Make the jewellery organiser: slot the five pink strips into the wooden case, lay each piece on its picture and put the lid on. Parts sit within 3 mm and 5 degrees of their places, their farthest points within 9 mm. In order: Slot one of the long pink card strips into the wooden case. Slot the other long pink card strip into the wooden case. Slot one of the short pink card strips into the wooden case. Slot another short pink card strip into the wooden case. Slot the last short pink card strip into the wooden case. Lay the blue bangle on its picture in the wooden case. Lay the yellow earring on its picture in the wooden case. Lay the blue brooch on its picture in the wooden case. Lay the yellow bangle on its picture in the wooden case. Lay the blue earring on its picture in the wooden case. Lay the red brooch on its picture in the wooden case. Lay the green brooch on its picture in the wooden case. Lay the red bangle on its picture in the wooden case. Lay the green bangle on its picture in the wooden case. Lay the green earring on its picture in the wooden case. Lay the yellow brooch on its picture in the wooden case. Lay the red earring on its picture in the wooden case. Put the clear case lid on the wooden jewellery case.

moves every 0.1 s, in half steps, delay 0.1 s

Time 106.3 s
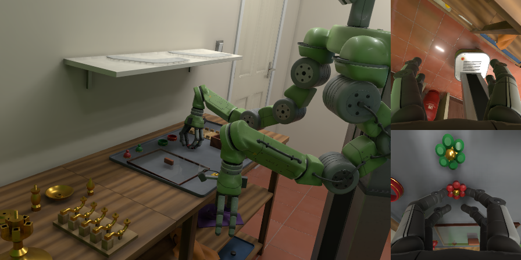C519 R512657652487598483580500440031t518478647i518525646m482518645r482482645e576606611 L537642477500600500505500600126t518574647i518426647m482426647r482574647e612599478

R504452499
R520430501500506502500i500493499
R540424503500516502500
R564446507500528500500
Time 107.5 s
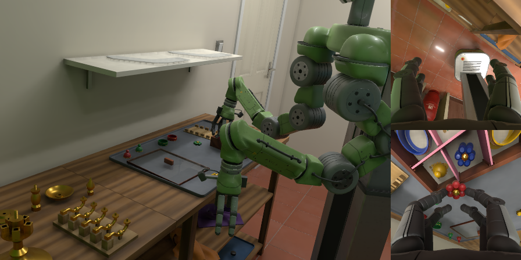C519 R548643657478597492536501407031t518478647i518524647m482517645r482483645e598609601 L537642477500600500505500600126t518574647i518426647m482426647r482574647e612599478

R591502511500540498500
R591500511500540498500
R591500511498540498500
R587498511498538498500
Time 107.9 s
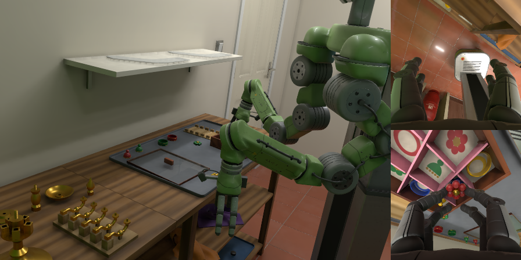C519 R567643660477597498509500400031t518478647i518524647m482517645r482483645e606612595 L537642477500600500505500600126t518574647i518426647m482426647r482574647e612599478

R580500509500534500500
R562500506500526500500
R542500503500518498500
R520500501
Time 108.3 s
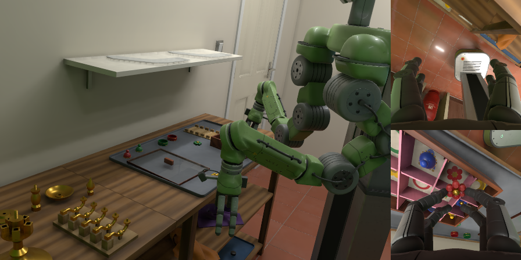C519 R582643662476597503487500401031t518478647i518524647m482517645r482483645e610613591 L537642477500600500505500600126t518574647i518426647m482426647r482574647e612599478

hold
hold
R500498498500500500500
R502500498
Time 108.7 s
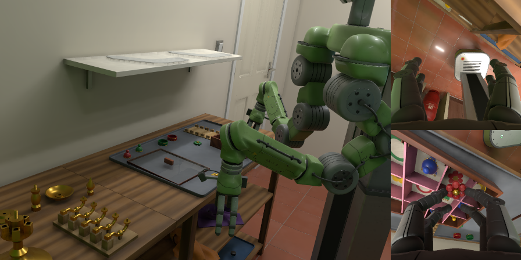C519 R583643662477597504485500401031t518478647i518524647m482517645r482483645e611613591 L537642477500600500505500600126t518574647i518426647m482426647r482574647e612599478

R502510500
R502520502500502500500t500503499i500495499m500501500
R500520502t500501500i500498500m500501500
R500514500t500499500i500501500r500499500
